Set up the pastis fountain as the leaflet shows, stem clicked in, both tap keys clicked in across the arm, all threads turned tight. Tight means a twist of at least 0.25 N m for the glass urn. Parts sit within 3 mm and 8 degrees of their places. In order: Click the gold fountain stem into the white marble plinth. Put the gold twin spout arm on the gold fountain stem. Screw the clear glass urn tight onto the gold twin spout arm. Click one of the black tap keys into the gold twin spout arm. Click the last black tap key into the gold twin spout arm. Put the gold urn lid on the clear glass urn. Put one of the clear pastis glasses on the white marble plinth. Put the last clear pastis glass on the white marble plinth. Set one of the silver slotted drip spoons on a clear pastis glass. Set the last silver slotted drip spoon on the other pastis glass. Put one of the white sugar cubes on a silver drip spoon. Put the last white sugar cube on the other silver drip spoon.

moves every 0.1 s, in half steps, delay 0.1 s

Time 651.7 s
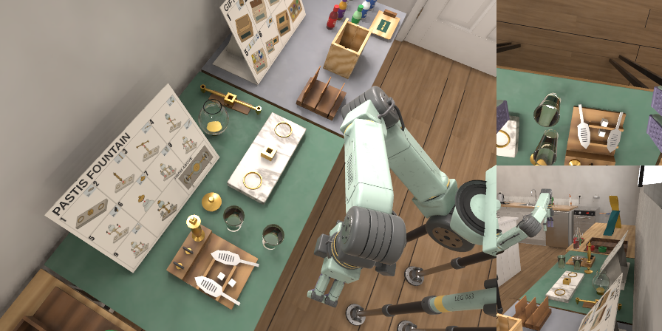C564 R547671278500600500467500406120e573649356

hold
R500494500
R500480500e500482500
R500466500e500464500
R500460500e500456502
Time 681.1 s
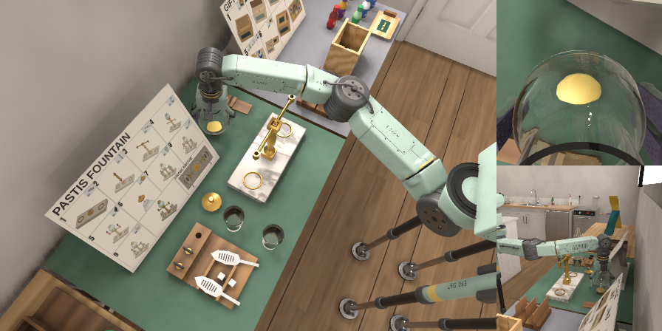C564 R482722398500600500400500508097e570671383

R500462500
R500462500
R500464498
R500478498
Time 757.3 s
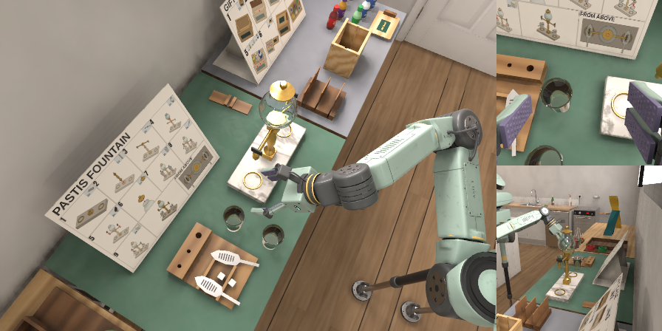C564 R516689320437574522534500594088e626666355

R482570464501498504500
R488550475
R494526489500500502500
R497510495
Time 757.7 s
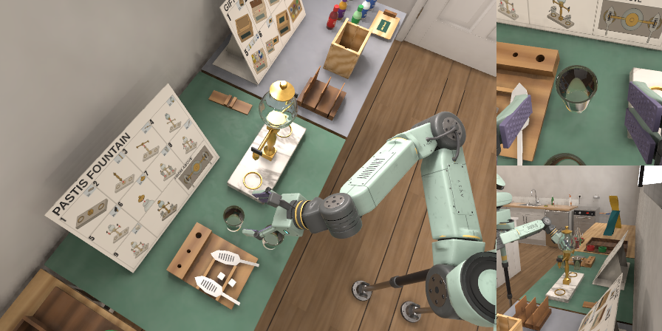C564 R512703313435572523533500594088e621670356

R500502500500500500500
hold
R500502502
R489512506
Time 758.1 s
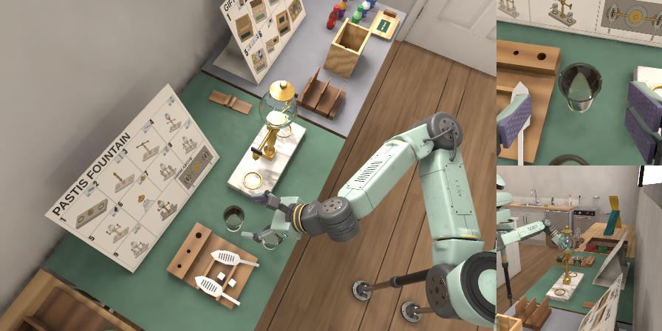C564 R512703313434572523533500594088e621670356

R476526510
R465540512
R461544513
R465540514
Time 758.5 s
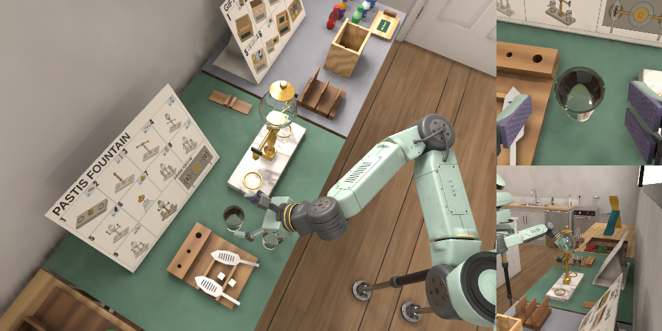C564 R505710316435572523533500594088e617674357

R469534510
R478524508502500500500
R485516505
R491510502
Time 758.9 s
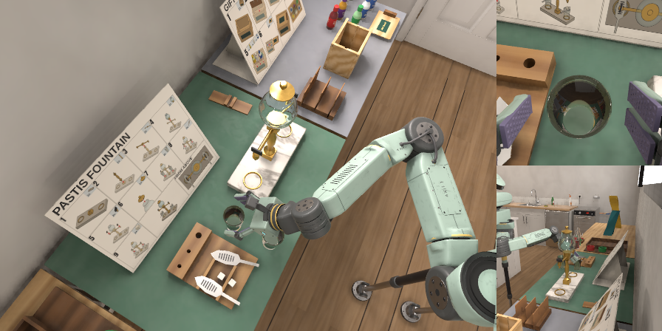C564 R500716317434572523533500594088e613677356

hold
hold
R500498500500500500460
R500500502500500500460
R500500502500500500460
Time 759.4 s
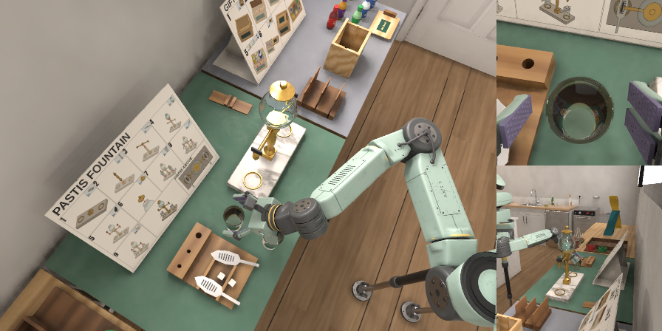C564 R500717318434572523533500594087e613677356

R500500500500500500460
R500500500500500500460
R500500500500500500460
R500500500500500500460
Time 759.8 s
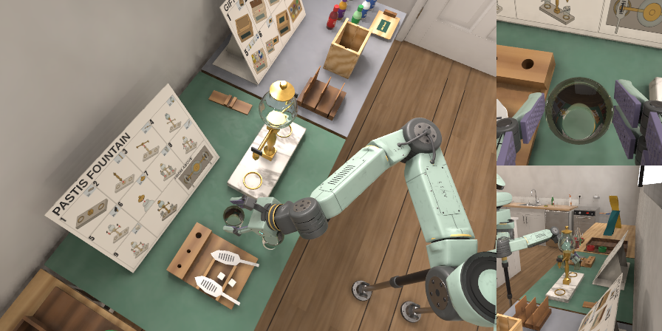C564 R500717318434572523533500594057e613678357

R500500500500500500490
R500500500500500500490
R500500500500500500490
R500496500
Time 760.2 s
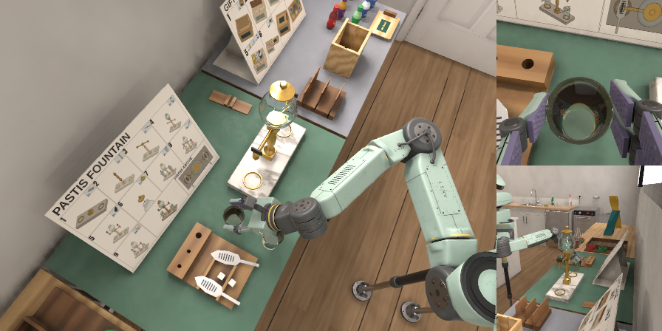C564 R500717318434572523533500594056e613678356

R500484500
R500468500
R500458500
R500458500
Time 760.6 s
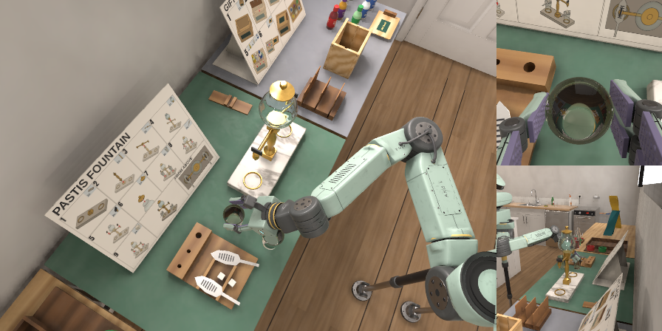C564 R500712318434572523533500594056e613675356

R500474500
hold
R500498500
hold
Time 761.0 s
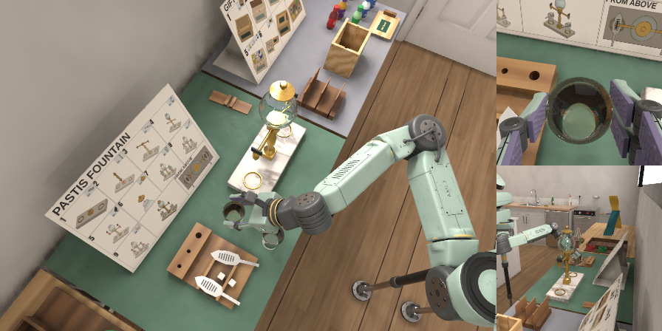C564 R500708318435572523533500594056e613673356

R504498503
R514494513498502502500
R527490528
R542486547498500502500
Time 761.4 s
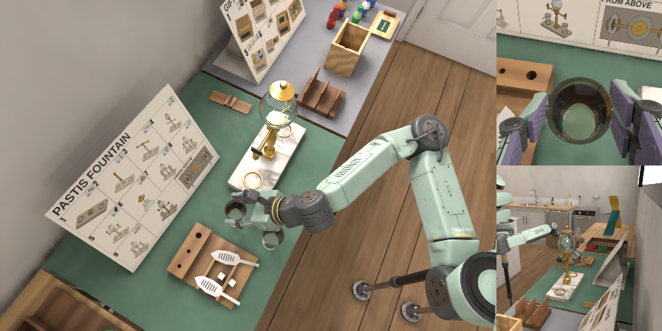C564 R503707320434572523534501594056e618674357

R551486561498500502500
R553486573
R548490580
R529498585
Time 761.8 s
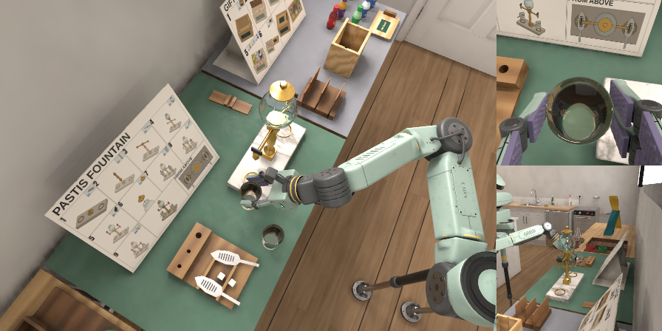C564 R513704335433571522534502594056e636677356

R510506583502500498500
R497510567503500496500
R493508546502500498500
R496504522502500498500
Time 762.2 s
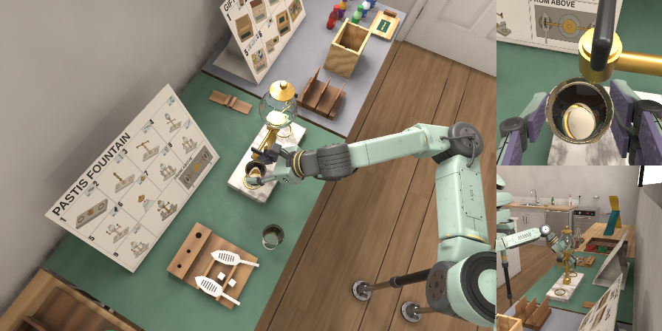C564 R514706349434572523533501594056e640680356

R498502508
hold
hold
R500506500502498502500
R500512498
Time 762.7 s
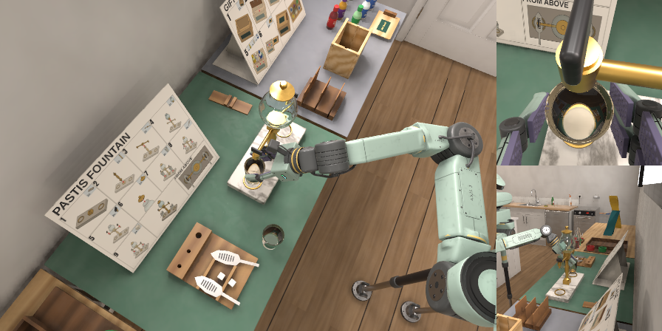C564 R514706350435572523533500594056e640680356

R500514498
R500512500
R500512500
R500512500
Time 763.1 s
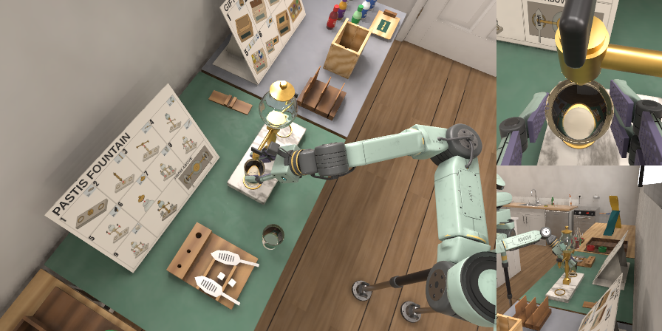C564 R513709350434571523533500595056e641682356

R500508500
hold
hold
R500502500500500500522
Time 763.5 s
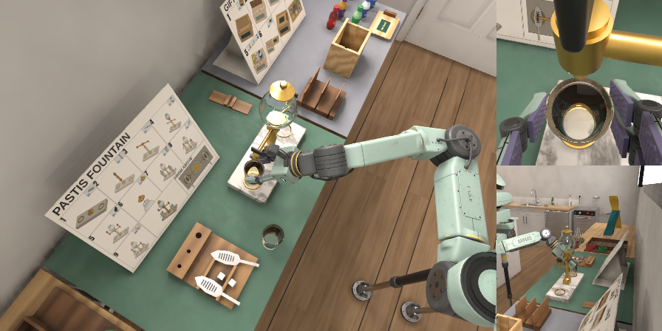C564 R513710350434571523533500595056e641683356

hold
hold
hold
hold
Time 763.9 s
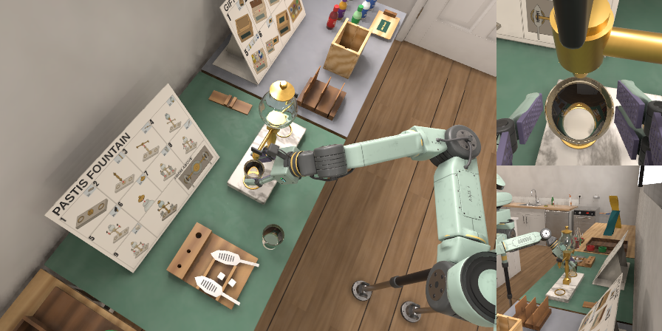C564 R513711350434571523533500595077e641683356

hold
R509492498e509486498
R522476492e521480496
R539458485500498500500
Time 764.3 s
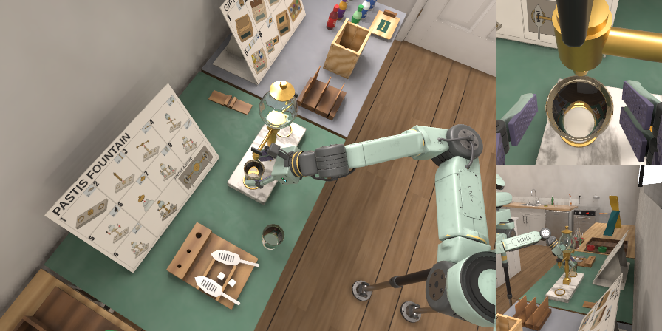C564 R515708349434571523533500594078e643681355

R552448475500494500500
R556450464500484500509
R554458453500472500500
R547472446498464498500
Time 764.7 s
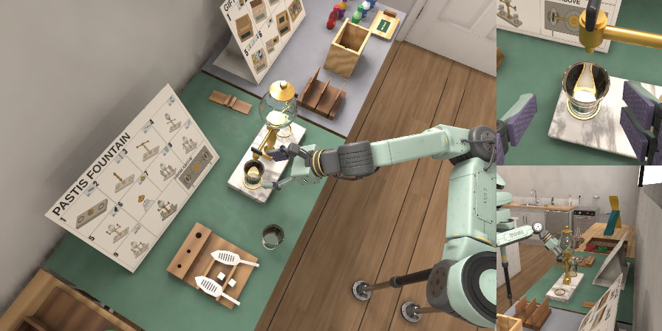C564 R527698342431571516522499597085e654678352

R538488442498462498500
R530500439498460500500
R524506437500462500500
R522512437500462500500
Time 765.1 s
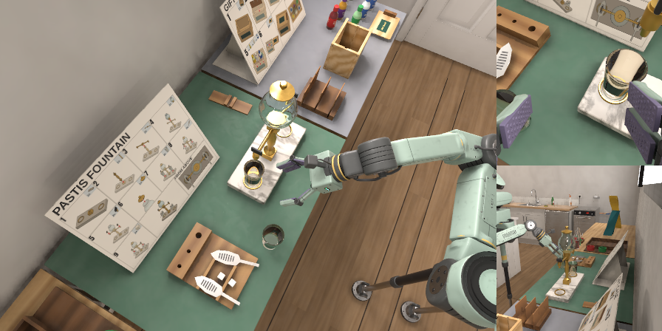C564 R534697330430571498496499600087e660684350

R518516436500460500500
R514520438498462500500
R514522439498462498500
R513522445498468498500
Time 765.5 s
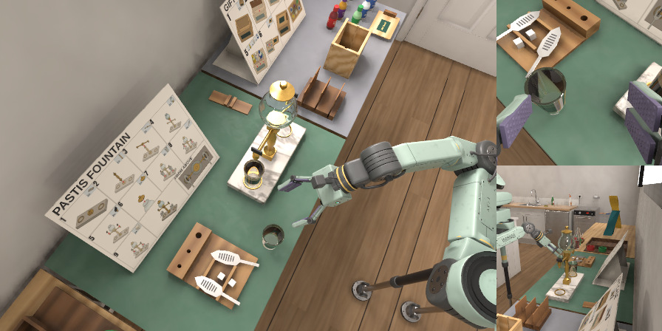C564 R537701317434572479468499595087e659691349

R508516459498476500500
R505510474500484500500
hold
R500500498
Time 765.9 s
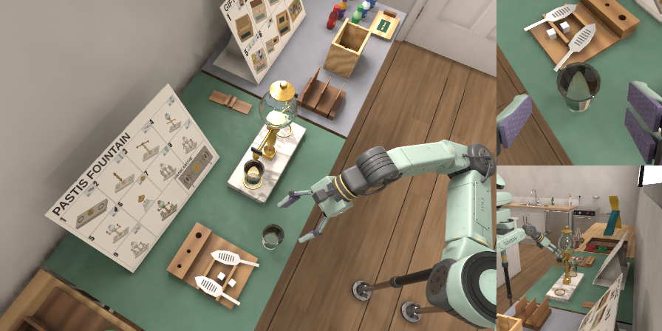C564 R538703311437572470457499590087e658694350

hold
hold
R489514496
R476528489
R465540483
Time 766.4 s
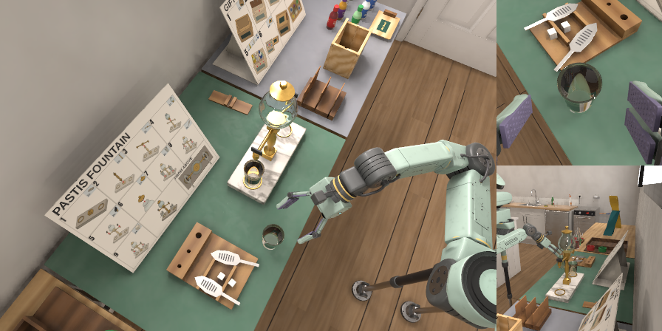C564 R536706310437572470457500590087e655695350

R463542483
R467540483500500500500
R472532486
R478526490
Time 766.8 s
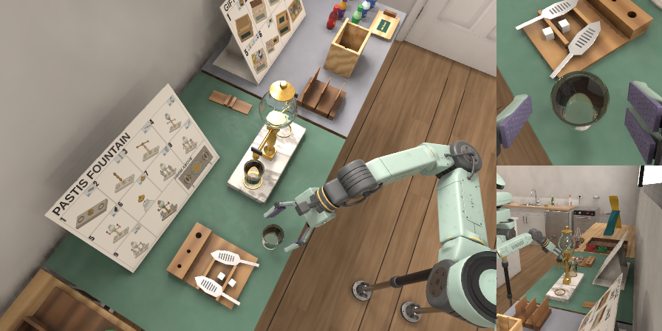C564 R529714306437572470457500590087e649697352

R485518493500500500500
R493510497
hold
R500500500
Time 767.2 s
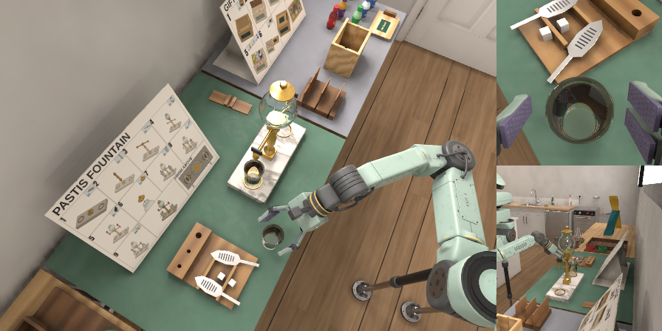C564 R527717305437572470457500590087e647698353

R500500500500500500460
R500500500500500500460
R500500500500500500460
R500500500500500500460
R500500500500500500460
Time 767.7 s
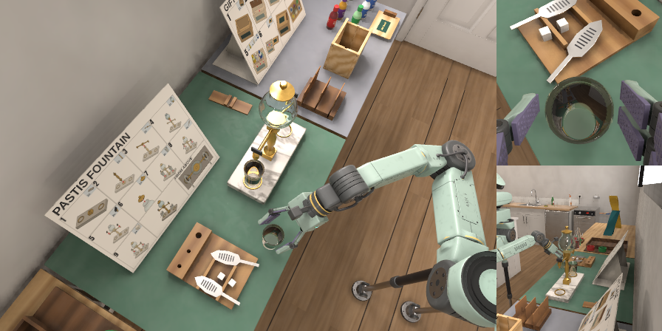C564 R527717305437572470456500590066e647698353

R500500500500500500460
R500500500500500500460
R500500500500500500490
R500500500500500500490
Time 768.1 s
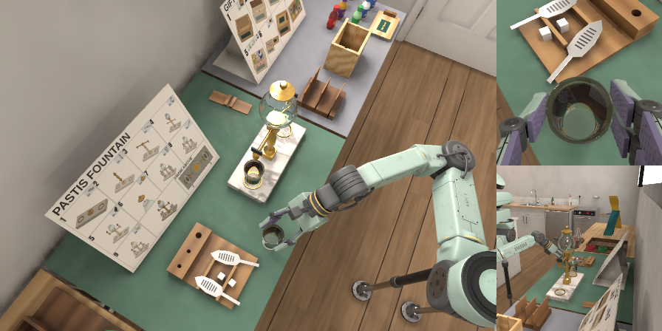C564 R527717305437572470456500590057e647698353

R500500500500500500490
R500498500
R500484500
R500468500
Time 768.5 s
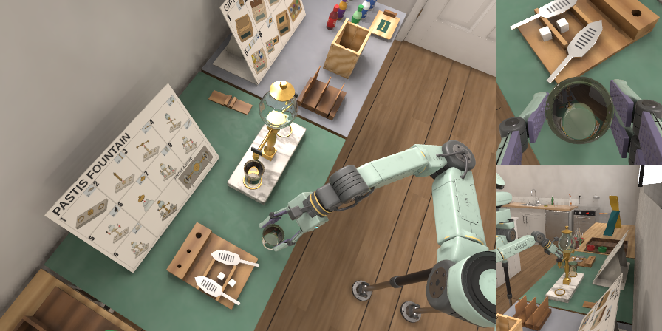C564 R527716305437572470456500590056e647697353

R500458500
R500458500
R500472500
hold
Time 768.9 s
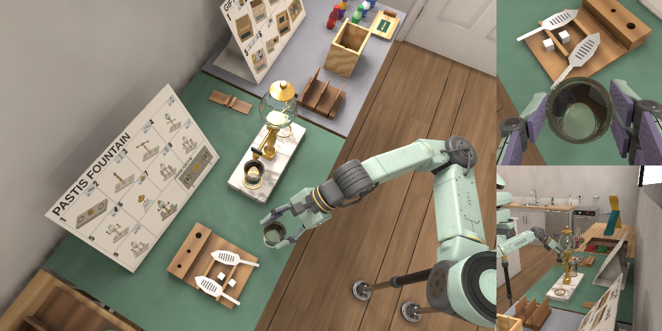C564 R527708305437572470456500590056e645693354

hold
hold
R512498521
R527494542
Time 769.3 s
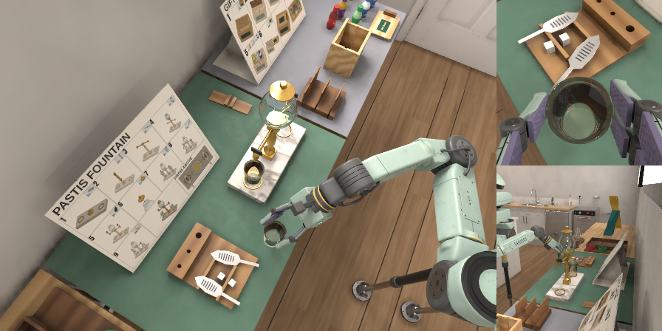C564 R527708307437572470456500590056e646693354

R540488567
R547486582
R549488593
R547490597
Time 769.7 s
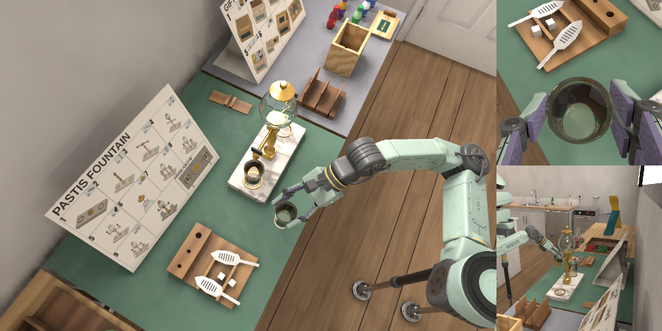C564 R537706323437572470456500590056e658697349

R544490600
R540492599
R537492603
R533494602
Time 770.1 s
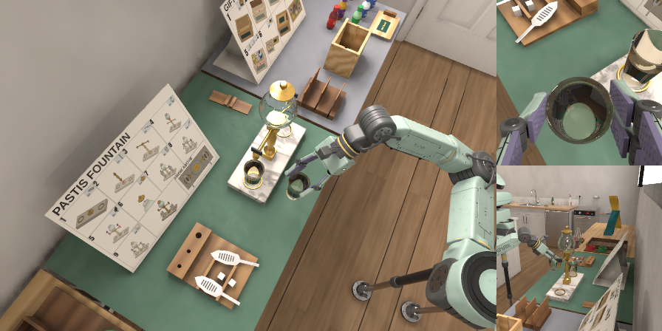C564 R545704344437572469456500590056e664699346

R529496605
R523498604
R517500605
R512502606
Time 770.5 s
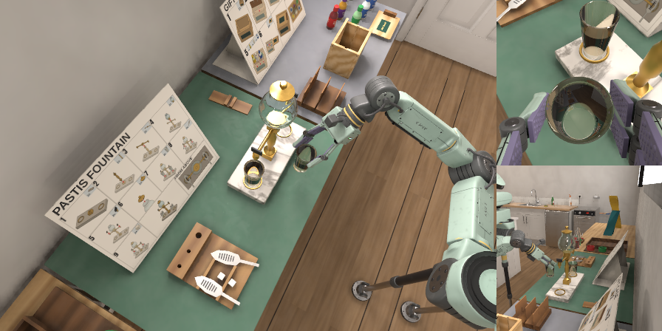C564 R551703365437572469456500590056e662698347

R500504608
R484506605
R462510594
R445512583
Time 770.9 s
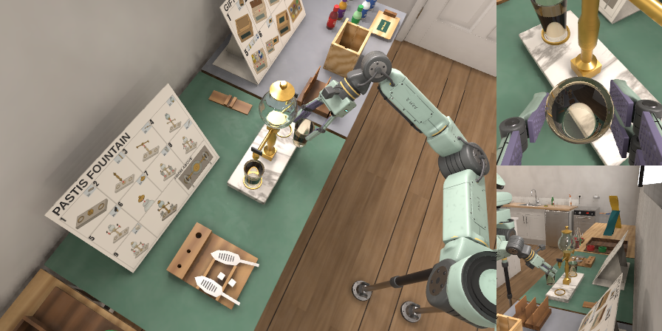C564 R548705387437571469456501590056e651694352

R446512559
R454508538
R472504517
R489500506
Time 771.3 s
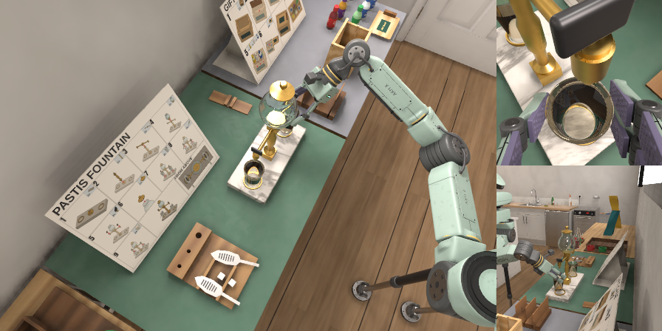C564 R539707396438572469456500590056e639691355

hold
hold
R500508500
R500518500
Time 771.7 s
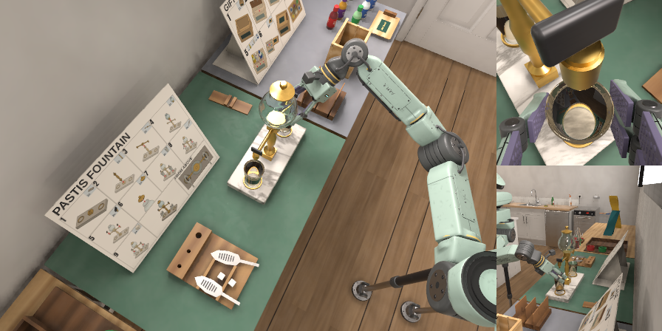C564 R539707396437572470456500590056e639692355

R500522500
R500516500
R500508500
hold
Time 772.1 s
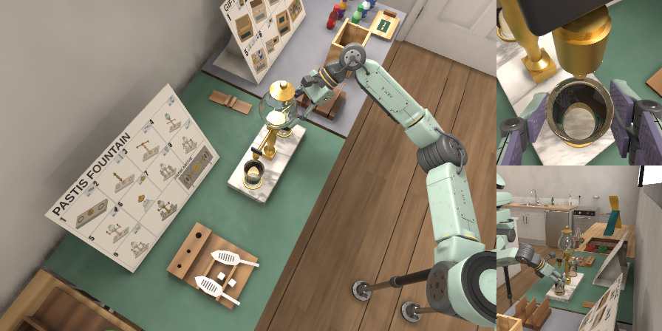C564 R539710396437572470456500590056e640694355

hold
hold
R498502500500500498522
hold
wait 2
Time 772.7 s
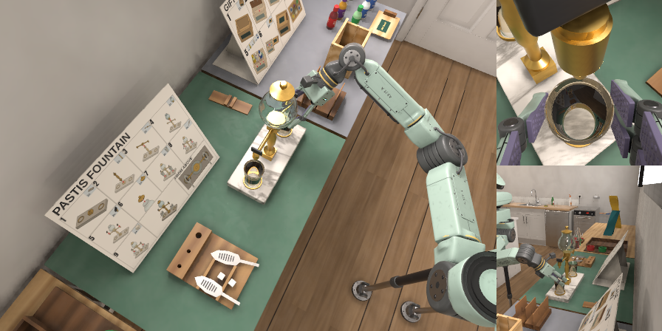C564 R539711396438572470456500590064e639693355

hold
hold
R504496501500500500460
R515482507500500500460
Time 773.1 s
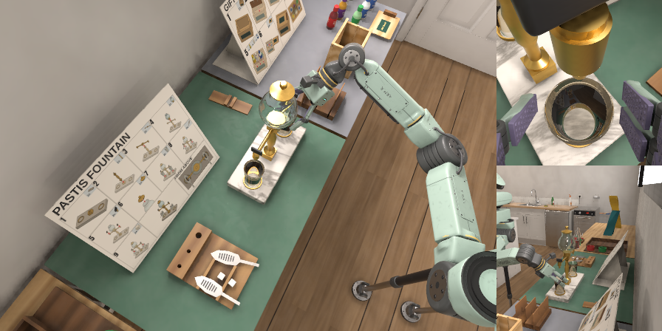C564 R539711396438572470456500590078e639693355

R530464512500502500460
R549448507500504498460
R563442492503506494460
R561452457506510489460
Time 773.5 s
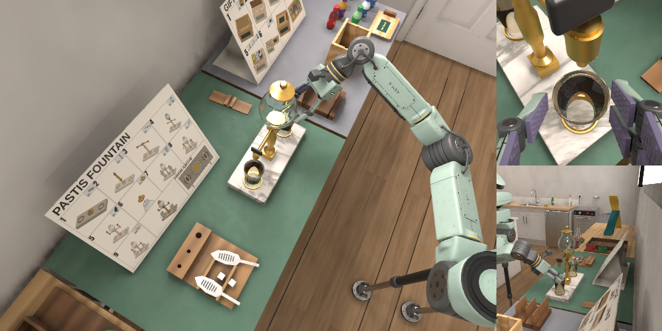C564 R547703398438573472458500591050e646688354

R551466424507516483500
R529484402506518479500
R506498393506518479500
R485510389506518481500
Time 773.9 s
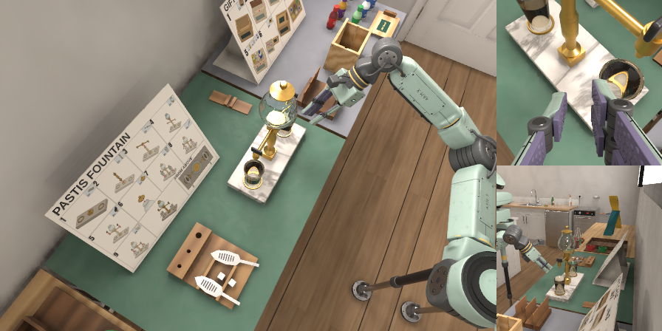C564 R555696382445582483469499595015e660684349

R472516391504518480500
R464520391501516482500
R461522397501514482500
R456524400501514484500
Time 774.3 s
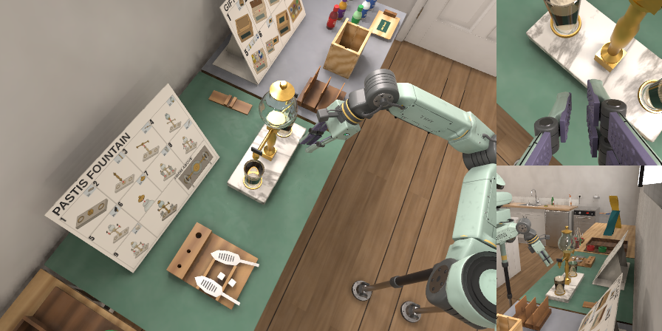C564 R549700359455589492482499598015e660676349

R452526401503514484500
R449528403501514484500
R449526405501514484500
R449528405499514484500
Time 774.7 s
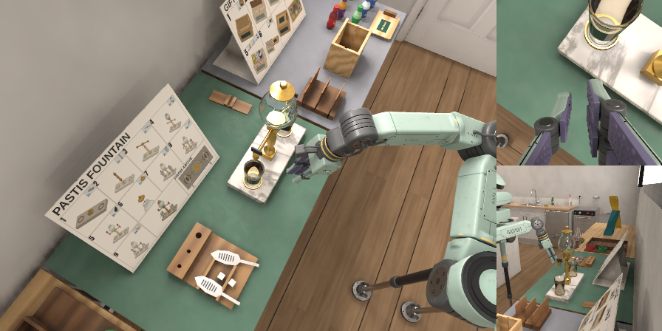C564 R539705339465594498492499600015e646665353

R447528402499516484500
R447526406499516484500
R445526404499516484500
R447526406499516484500
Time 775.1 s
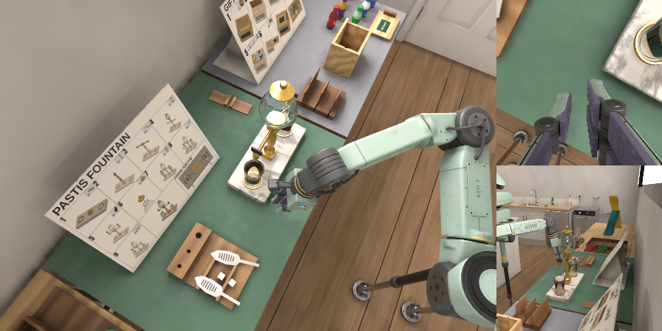C564 R528711318478597501503499600015e621655353

R446526408497516483500
R442526407497516483500e366506474
R444524412497516483500e373530474
R455520428496512487500e401526473
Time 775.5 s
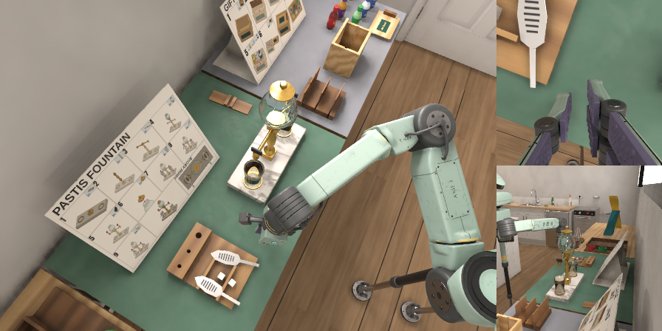C564 R516717299491600502515499599015e594655348

R467512447498508491500e432510475
R483506472499504496500
hold
hold
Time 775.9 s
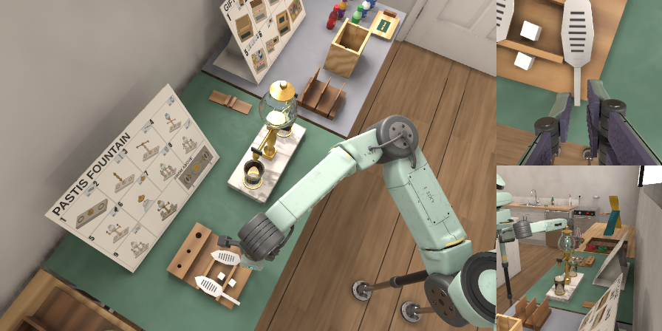C564 R510719290497600501520500598015e584657344

hold
R500522500
R500546500
R500550500
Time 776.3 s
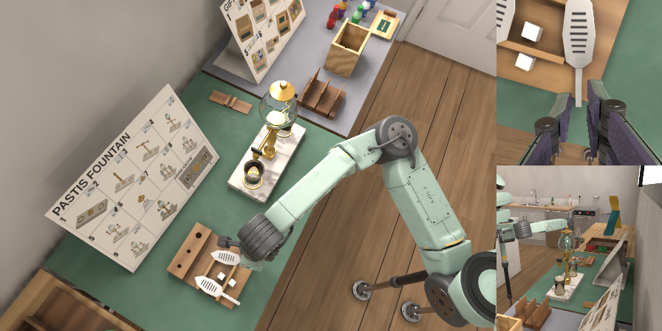C564 R511722290497600501520500598015e584659345

R498538500
R498526500
R500518500
R500514500
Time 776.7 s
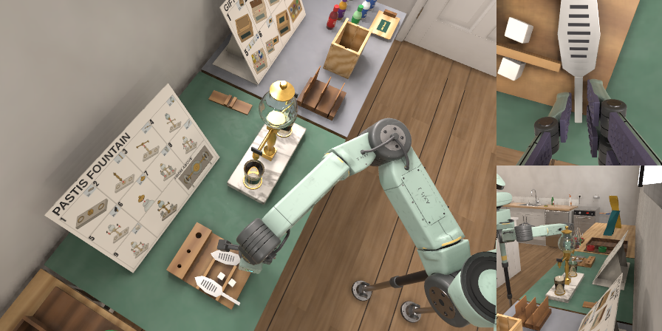C564 R510730290497600501520500598015e583662345

R500512502
R500508500
hold
R500504500500500500485
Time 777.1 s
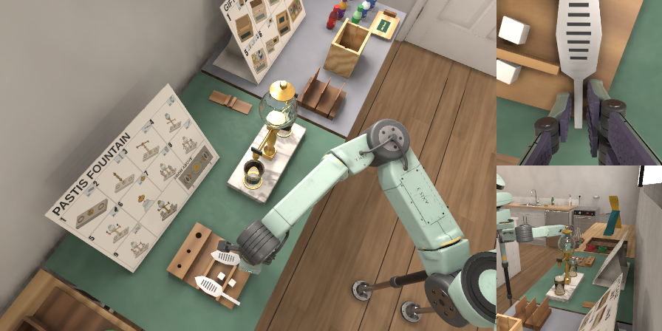C564 R510731290497600501520500598015e583662345

hold
hold
hold
hold
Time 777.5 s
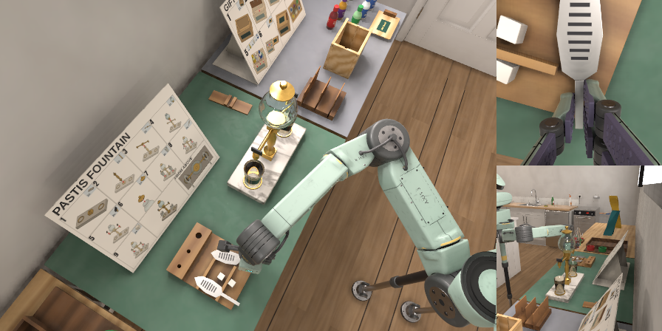C564 R510731290497600501520500598008e583662345

hold
hold
hold
hold
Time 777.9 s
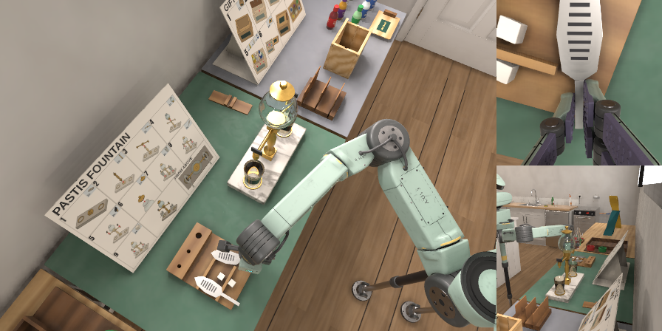C564 R510731290497600501520500598007e583662345

hold
R500500498
R500488498
R500472498
R500464500
